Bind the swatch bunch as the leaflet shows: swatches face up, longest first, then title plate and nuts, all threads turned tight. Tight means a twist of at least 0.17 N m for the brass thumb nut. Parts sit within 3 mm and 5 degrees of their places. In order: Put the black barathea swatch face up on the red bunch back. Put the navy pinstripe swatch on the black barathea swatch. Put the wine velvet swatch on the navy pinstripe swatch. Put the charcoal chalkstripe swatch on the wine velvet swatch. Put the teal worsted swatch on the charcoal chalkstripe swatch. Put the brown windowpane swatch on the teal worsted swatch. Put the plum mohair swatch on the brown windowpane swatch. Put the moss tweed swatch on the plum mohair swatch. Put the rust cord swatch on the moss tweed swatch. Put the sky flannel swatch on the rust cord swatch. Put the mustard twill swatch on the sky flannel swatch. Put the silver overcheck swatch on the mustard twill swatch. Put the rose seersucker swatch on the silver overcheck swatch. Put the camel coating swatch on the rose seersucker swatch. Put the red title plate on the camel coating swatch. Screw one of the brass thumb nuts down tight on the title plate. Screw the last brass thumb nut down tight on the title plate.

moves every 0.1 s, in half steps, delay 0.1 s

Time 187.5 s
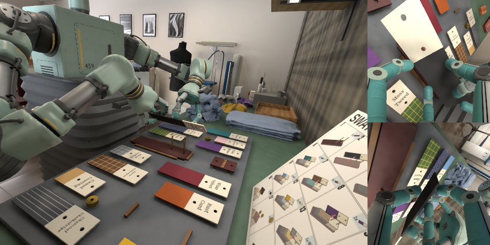C520 R482549401534564569529424558029t500478647i520512647m481511647e419544317 L504552399471576442466435432060t500540646i531480646m469480646e516520503

Rt500505500i496497500m504498500
Rt500505500i495498500m504498500
Rt500505500i495498500m504497500
Rt500505500i495498500m504497500
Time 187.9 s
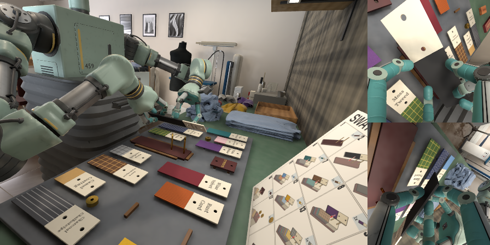C520 R482549401534564569529424558018t500484647i515509647m485509647e419544317 L504552399471576442466435432060t500540646i531480646m469480646e516520503

Rt500505500i495497500m505497500
Rt500505500i495497500m505498500
Rt500506500i495497500m505498500
Rt500501500i495497500m505497500 L498498500
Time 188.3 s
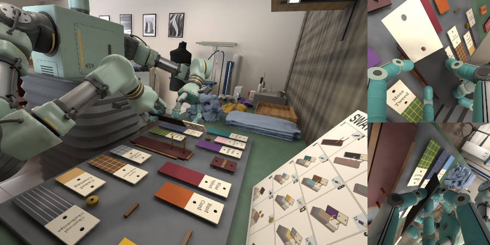C520 R482549401534564569529424558007t500489647i510506647m490506647e419544317 L504552399471576442466435432060t500540646i531480646m469480646e516520503

Ri494496499m501499499
Rt500502499i496496499m502498499
Rt500510496i494495496m506495496
Rt500514493i488492491m513492492
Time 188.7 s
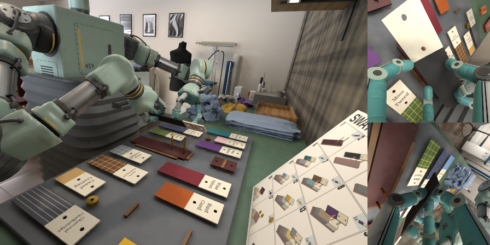C520 R482549401534564569529424558003t500489648i507505648m492505647e419544317 L504552399471576442466435432060t500540646i531481646m469480646e516520502

Rt500517491i484490487m517490489
Ri485489488m515490489
Rt500515492i486489489m514490490
Ri486489490
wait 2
Lt500498500i501501500m499501500
Lt500505501i507498501m493498501
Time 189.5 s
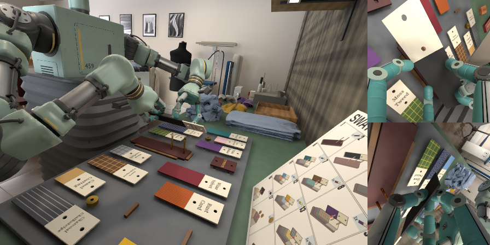C520 R482549401534565569529424558000t500491647i506505646m494505646e419544317 L504552399471576442466435432059t500540646i531481646m469481646e516520502

Lt500512501i514494501m487494501
Lt500514500i515492501m486492501
Lm490494500
hold
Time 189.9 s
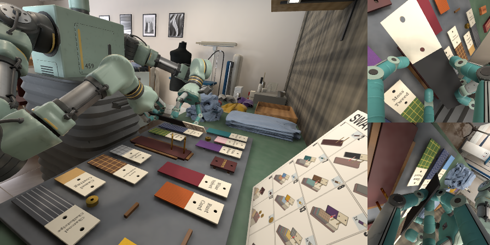C520 R482549401534564569529424558000t500491647i506505646m494505646e419544317 L504552399471576442466435432086t500552647i544475647m457475647e516520502

hold
Ri487489490
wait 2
L498496502
hold
L500490506
L502484512
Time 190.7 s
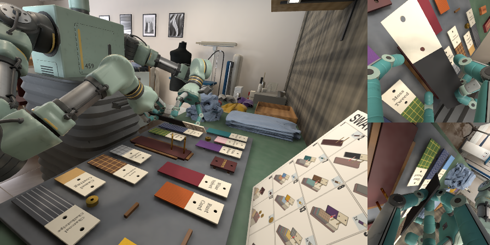C520 R482549401534564569529424558000t500491647i506505646m494505646e419544317 L504552400471576442466435432092t500554646i547473647m454473646e516520503

L508470524
L516458536502500498500
R496494498 L521458546508500496500
R494488492i488488491 L519476550518500492500
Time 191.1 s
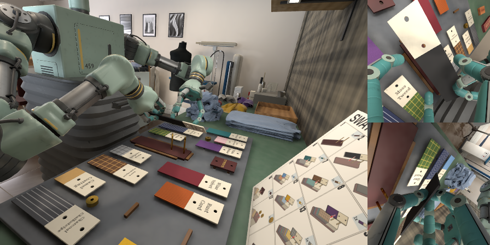C520 R482549401534564569529424558000t500491647i506505646m494505646e419544317 L506547404472577442466436431092t500554646i547473647m454473646e517515507

R488480480 L515496552526500488500
R482470466498500500500 L515510554530500484500
R481470454492500504500 L515516556534500484500
R487476448484500508500 L515518556534500484500
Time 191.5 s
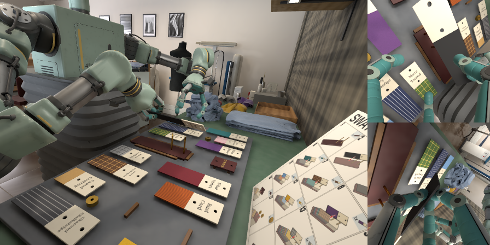C520 R480545397534565568529424558000t500491647i506505646m494505646e417540313 L510547414478586455462450422092t500554646i547473647m453473646e518508510

R495486448478500512500 L515518556536502482500
R499494448474500514500 L515520558534502482500
R501496448472500514500 L515518558534500482500
R501498450470500514500 L515518558534500482500
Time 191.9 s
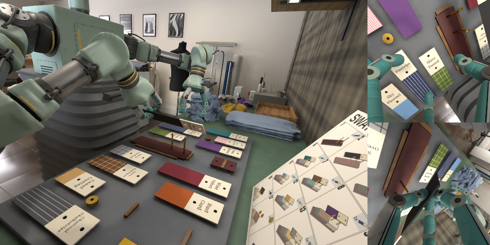C520 R480544387529576558534435568000t500491647i506505646m494505646e420530307 L513551425487596475457472414092t500554646i547473647m453473646e519502510

R501498450470500514500 L513526554534500484500
R501498450470500514500 L513538550532500484500
R501498448470500514500 L508556540526500488500
R501498450470500514500 L506572526516500492500
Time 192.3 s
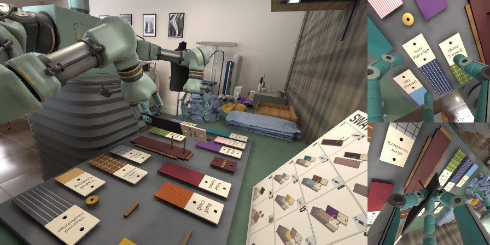C520 R480544377521588543539452578000t500491647i506505646m494505646e424519305 L516557435497600495455494411092t500554646i547473647m453473646e519499509

R501498450470500514500 L502574512508500496500
R503498450470500514500 L498560504
R501498450470500516500 L498536500
R501500450470500516500t501516491i489488491
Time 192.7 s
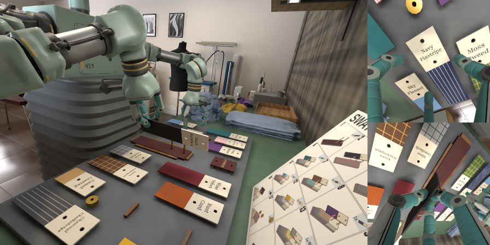C520 R481545367513596526542471586000t500491647i506505646m494505646e428509304 L516570438499600500455500411092t500554646i547473647m453473646e519504508

R501500450470500514500
R501500450470500514500
R501498450468500514500
R501500450468500514500
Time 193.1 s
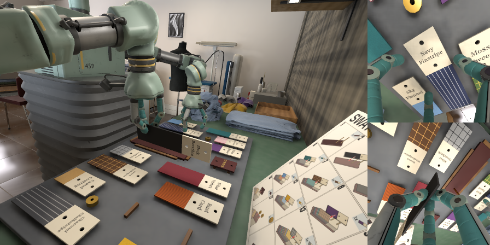C520 R481545358503600508544491589000t500491647i506505646m494505646e431499304 L517571438500600500455500410092t500554646i547473647m453473646e519505508

R501500450470500514500
R501500450470500514500
R501500450470500514500
R501500450470500514500
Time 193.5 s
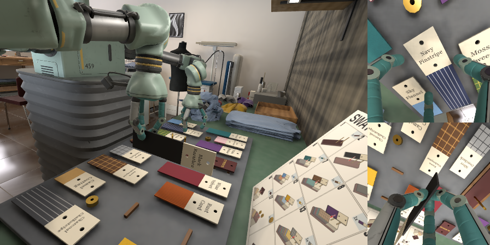C520 R482546348494599489544512589000t500491647i506505646m494505646e435491306 L517571438500600500455500411092t500554646i547473647m453473646e519505508

R501502450470500514500
R501502450470500514500
R499508450472500514500
R497518450476500512500
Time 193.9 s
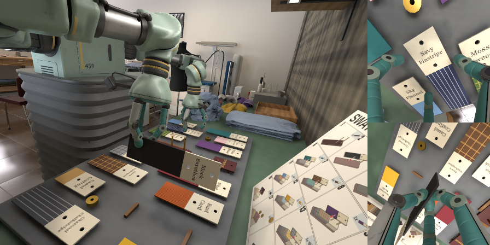C520 R482546338485595471542532585000t500491647i506505646m494505646e439484309 L517571438500600500455500411092t500554646i547473647m453473646e519505508

R491532454482500508500
R485544458488500504500
R484550464e488520490 L496498500
R482550468e490520492
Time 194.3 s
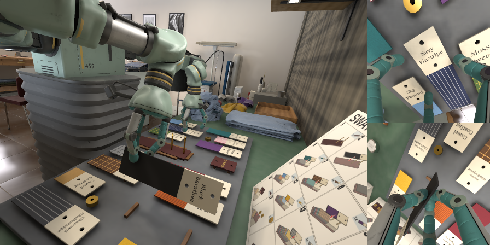C520 R481553329480590461540543581000t500491647i506505646m494505646e438486308 L517571438500600500455500411092t500554646i547473647m453473646e519505508

R486544476
R488532482
R492520490
R496508496t501516491i489489492m513490491
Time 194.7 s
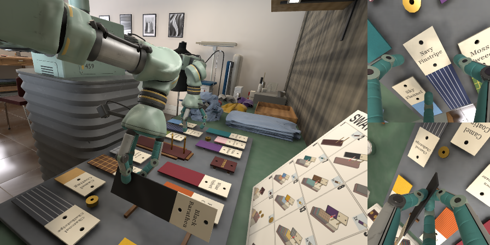C520 R479561325480590461540544581000t500491647i506505646m494505646e436489306 L516571438500600500455500410092t500554646i547473647m453473646e519505508

Rt501516491
Rt501516491
Rt501516491
Rt501516491i488489491
R498500500498500500500t501517491
R498506500496500500500t501517490
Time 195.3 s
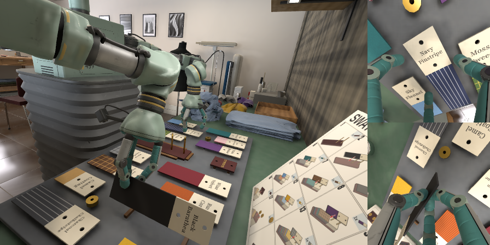C520 R479561325481590461540544581000t500491647i506505646m494505646e436490306 L516571438500600500455500410092t500554646i547473647m453473646e519505508

R498510500492502500500t501517490
R498514502490502502500t501516491i489489492
R498516502490502502500t501516491m512490491
R498516502490502500500t501516491
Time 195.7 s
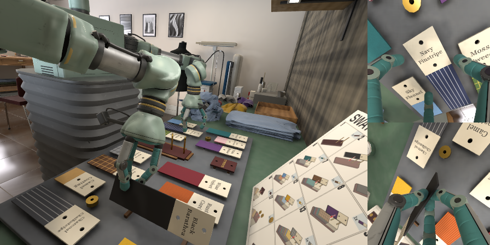C520 R479564325479588457540548578000t500491647i506505646m494505646e439491308 L516571438500600500455500411092t500554646i547473647m453473646e519505508

R498516502490502500500t501516490e520502514
R498514500t502516490e518500514
R500510500t502516490e514496510
Rt502516491
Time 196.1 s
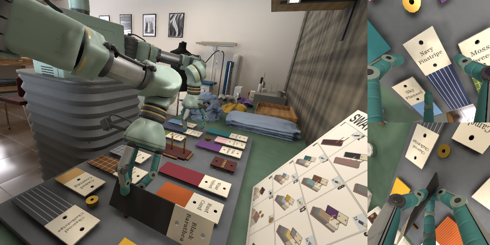C520 R479567325479585453541552575000t500491647i506505646m494505646e441491310 L516571438500600500455500411092t500554646i547473647m453473646e519505508

Rt502516491
Rt502516491
Rt502516491
Rt502517491
R498498500500502500500t502517491i489490492
R500498500500506500500t502517491
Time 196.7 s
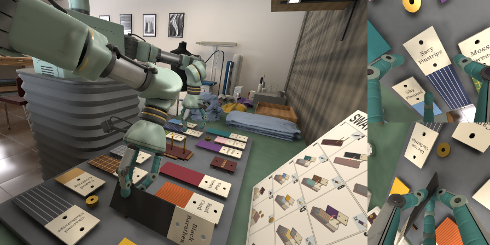C520 R479567325479586453541552575000t500491647i506505646m494505646e441491310 L516571438500600500455500411092t500554646i547473647m453473646e519505508

R500498500500508500500t502517491
R500498500500508500500t502516491
R500498500502508500500t502517491
R502498500502504502500t502517491
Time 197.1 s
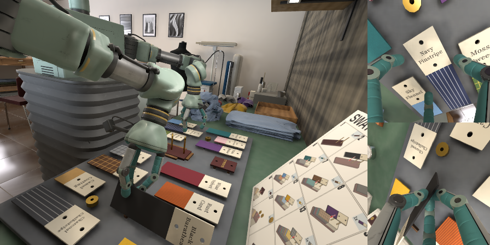C520 R479567325476585454544552573000t500491647i506505646m494505646e442491311 L516571438500600500455500410092t500554646i547473647m453473646e519505508

R500498498504502504500t502517491
R500498498502500506500t502517490
R500498498502500504500t502517490
Rt502517490m511489492
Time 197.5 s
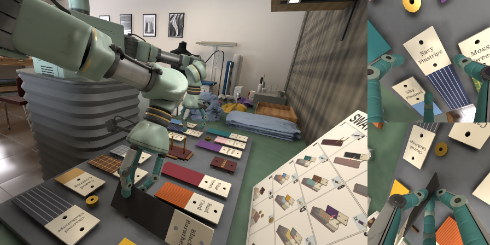C520 R480567324473586456544552573000t500491647i506505646m494505646e443491311 L516571438500600500455500411092t500554646i547473647m453473646e519505508

Rt502516490
Rt502516490
Rt502516490
Rt502516491
Rt502516491
Rt502516491
Rt502516491
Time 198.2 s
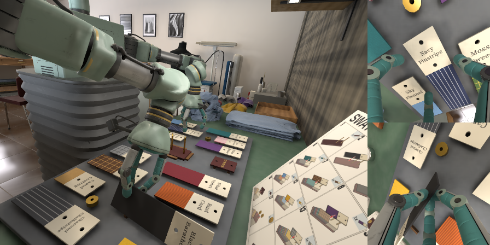C520 R480567324473586456544552573000t500491647i506505646m494505646e443491311 L516571438500600500455500411092t500554646i547473647m453473646e519505508

Rt502516491
Rt502516491
Rt502516491
Rt502516491
Rt502516491
R496500500t501513493i491492494m509492494
Rt500504498i497497498m503497498
Rt500499500i501500500m499500500
Rt500498500i502501500m498501500
Rt500497500i503502500m497501500
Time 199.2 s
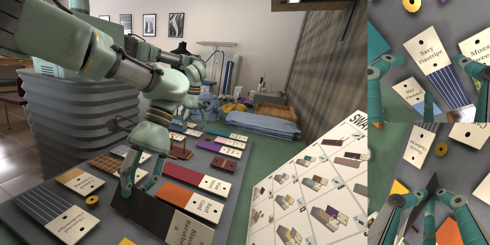C520 R480567324473586456544552574003t500489647i507506647m493506646e443491311 L516571438500600500455500411092t500554646i547473647m453473646e519505508

Rt500497500i504502500m496502500
Rt500488499i510505500m488506500
R498496500t500490499i510504500m489505500
Rt500493500
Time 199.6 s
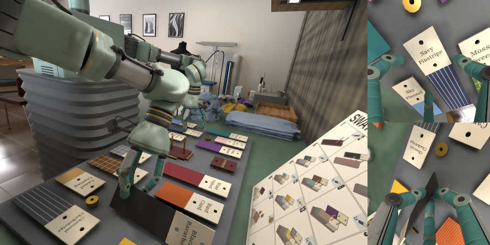C520 R479568324473586456544552574018t500482647i513509647m487510646e443491311 L516571438500600500455500411092t500554646i547473647m453473646e519505508

Rt500499500m496500501
hold
hold
hold
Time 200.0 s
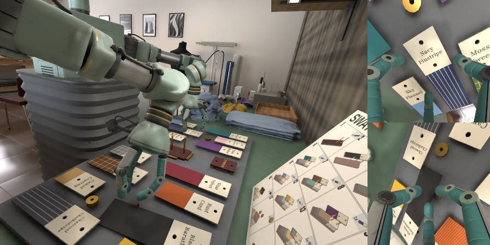C520 R479567324473586456544552574028t500478647i519511647m480511647e443491311 L516571438500600500455500411092t500554646i547473647m453473646e519505508

hold
R498496502
R500492504
R500488508
R500484510
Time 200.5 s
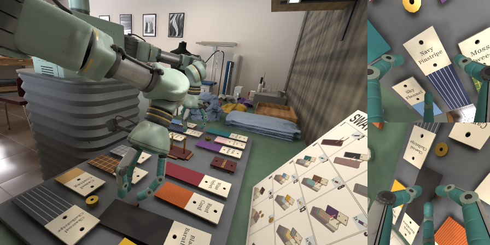C520 R480567325473586456544552574028t500478647i519511647m480511647e443491312 L516571438500600500455500411092t500554646i547473647m453473646e519505508

R500484512
R502492512
R502502512
R504510512
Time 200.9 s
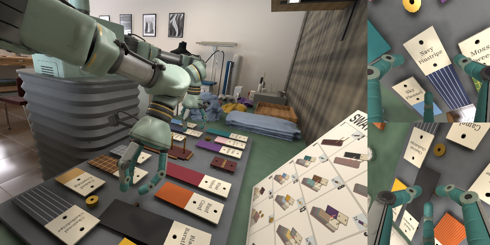C520 R480565327473586456544552574028t500478647i519511647m480511647e444490313 L516571438500600500455500410092t500554646i547473647m453473646e519505508

R506514514
R506516516
R506518516
R504520514
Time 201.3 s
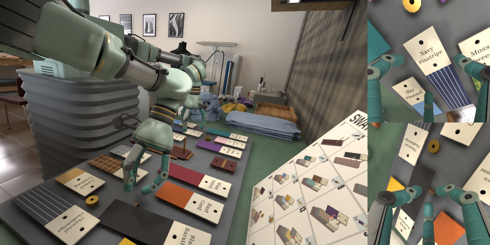C520 R482568329473586456544552574028t500478647i519511647m480511647e446492315 L516571438500600500455500410092t500554646i547473647m453473646e519505508

R504522512
R502522510
R502518506
R500514504
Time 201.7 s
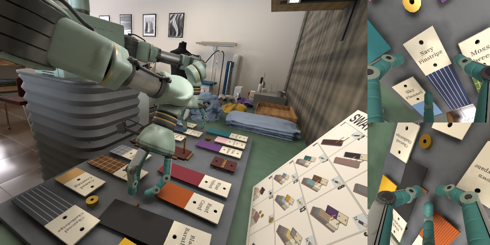C520 R483572331473586456544552574028t500478647i519511647m480511647e448496316 L516571438500600500455500411092t500554646i547473647m453473646e519505508

R498510502
R498504504
R500500506
R502498508
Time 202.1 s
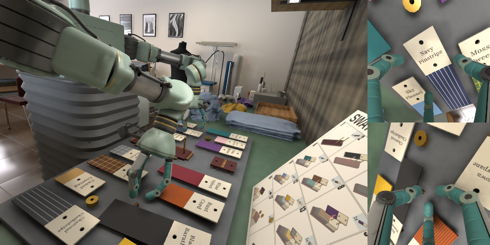C520 R483574332473586456544552573028t500478647i519511647m481511647e448497317 L516571438500600500455500411092t500554646i547473647m453473646e519505508

R502496508
R500488504m500501500
R500476502
R498464500
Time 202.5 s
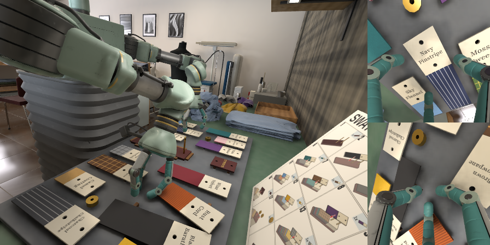C520 R484573333473586456544552573028t500478647i519511647m481511647e449496317 L516571438500600500455500411092t500554646i547473647m453473646e519505508

R498458500
R496468500
R498482500
hold
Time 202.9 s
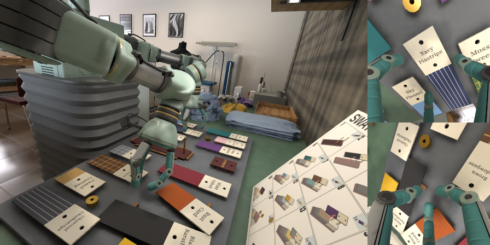C520 R484568333473586456544552574028t500478647i519511647m481511647e449492317 L516571438500600500455500411092t500554646i547473647m453473646e519505508

hold
hold
R500494494504498498500t500496500i504502500m497502500
R504490488508496496500t500487500i511506500m489506500
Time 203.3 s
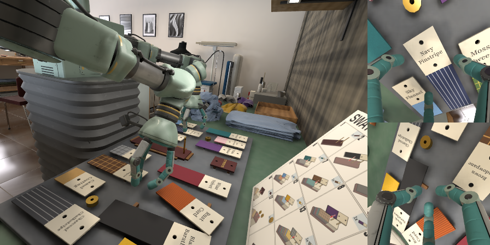C520 R484567333473586456544551574029t500478647i519511647m480512647e449492317 L516571438500600500455500410092t500554646i547473647m453473646e519505508

R510486474516494492500t500480500i518510500m483510500
R514486464524494490500t500481500i517510500m483510500
R519490458530492488500
R521498454532490486500
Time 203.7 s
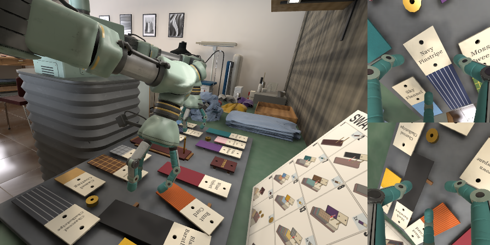C520 R487565328479592467543539582070t500456647i537521647m463522647e442492311 L516571438500600500455500411092t500554646i547473647m453473646e519505508

R523502452532488484500
R523504452532488484500
R523502452530488482500
R521504454530488482500
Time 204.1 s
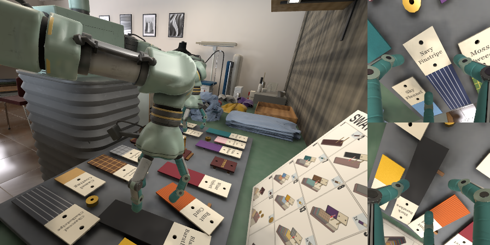C520 R492567320490598485539517590074t500455647i539523647m461523647e432495304 L516571438500600500455500410092t500554646i547473647m453473646e519505508

R518504460526490484500
R514504468520492486500
R510510480512494490500
R504516490
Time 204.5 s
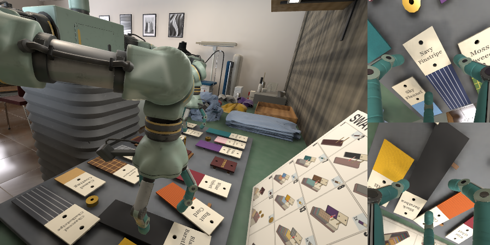C520 R496568314499600499535501594074t500455647i539523647m461523647e427499301 L516571438500600500455500410092t500554646i547473647m453473646e519505508

R500512496504498498500
hold
R498500500
hold
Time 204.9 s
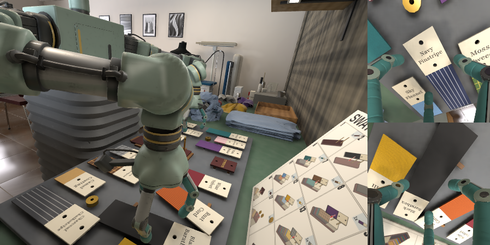C520 R496570313500600501534499594074t500455647i539523647m461523647e427500301 L516571438500600500455500410092t500554646i547473647m453473646e519505508

R498498502
hold
hold
R498496502
R498496504
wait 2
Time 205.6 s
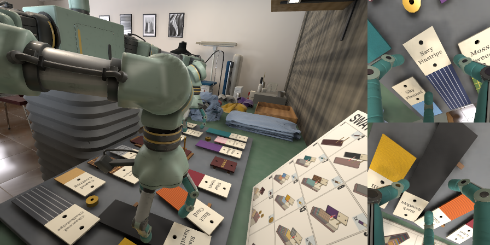C520 R496570313500600501534499594074t500455647i539523647m461523647e427500301 L516571438500600500455500411092t500554646i547473647m453473646e519505508

hold
R500506502
R500514502
R500520500
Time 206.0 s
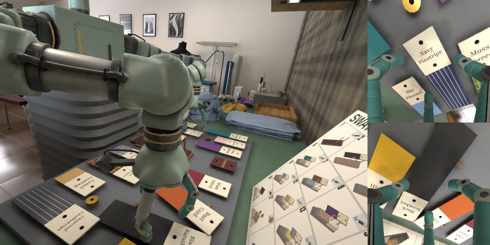C520 R496571314500600501534499594074t500455647i539523647m461523647e427501302 L516571438500600500455500411092t500554646i547473647m453473646e519505508

R500516500
R500510500
hold
hold
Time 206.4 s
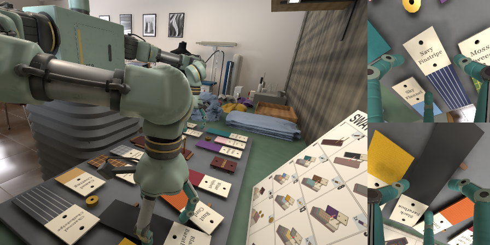C520 R496574313500600501534499594074t500455647i539523647m461523647e427503302 L516571438500600500455500411092t500554646i547473647m453473646e519505508

hold
Rt500504500i496498500m504498500
Rt500512500i490494500m510494500
Rt500512500i490494500m510494500
Rt500502500i498499500m502499500
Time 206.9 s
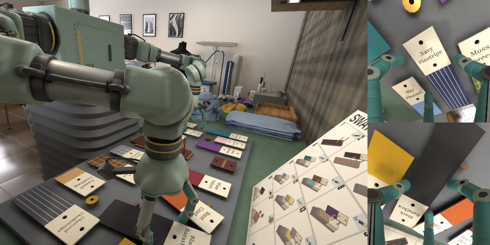C520 R496574313500600500534499594063t500460647i534520647m466520647e427503302 L516571438500600500455500411092t500554646i547473647m453473646e519505508

Rt500504499i497498499m503497499
R498498502t500504498i498497498m502497498
hold
hold
hold
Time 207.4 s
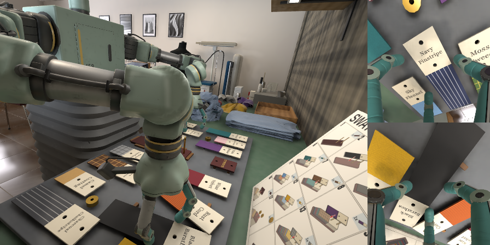C520 R496574314500600501534499594059t500460647i531519646m469519646e427503302 L516571438500600500455500411092t500554646i547473647m453473646e519505508

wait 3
R498496500498502500500
R498496500498504500500
R498496502500506500500
R500496504500510500500
R500496504500512500500
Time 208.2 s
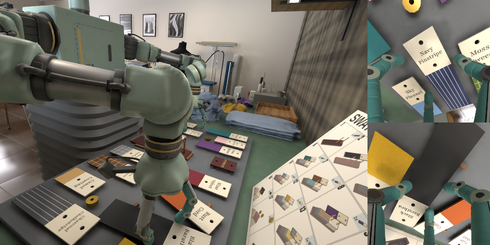C520 R496574313500600500537500593059t500460647i531519646m469519646e427503302 L516571438500600500455500411092t500554646i547473647m453473646e519505508

R500496502500514500500
R500496502500512500500
R500494502
R500490502
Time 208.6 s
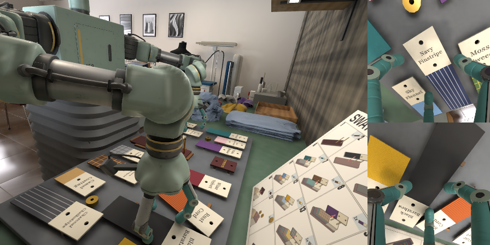C520 R497573314500600500544500590059t500460647i531519646m469519646e428503302 L516571438500600500455500411092t500554646i547473647m453473646e519505508

R498482502
R498478502
R496482500
hold
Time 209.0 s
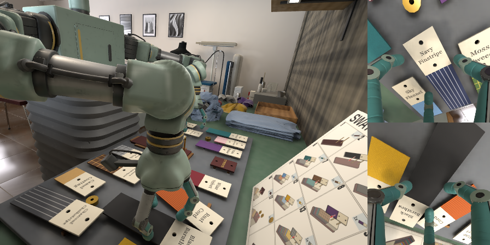C520 R497571314500600500544500590059t500460647i531519646m469519646e428501302 L516571438500600500455500411092t500554646i547473647m453473646e519505508

hold
hold
R498488506
R496478512
